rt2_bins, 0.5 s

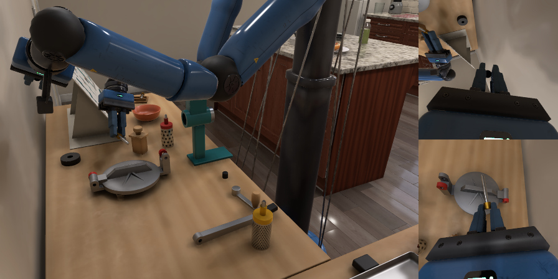R 558 -12 124, 18 66 -73, 92 15 36, 15. L 720 143 345, 26 -83 -50, 88 -1 47, 16. Base. Camera 664 882 532, -36 -82 -45, -91 41 -1

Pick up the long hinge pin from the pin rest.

0 128 128 128 128 128 128 255 128 128 128 128 128 128 255 128 127 128
